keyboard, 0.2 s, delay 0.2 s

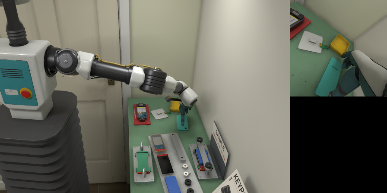R 213 934 1236, 1 100 0, 8 0 100, 96, tips 16 -23 119, 17 115 120, 4 73 111, -10 80 114, -28 99 103. Base. Camera 986, 0 55 84, 100 -1 0

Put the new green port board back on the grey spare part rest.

> x23 middle 1 0 -3 ring -1 0 3 little 1 1 -1
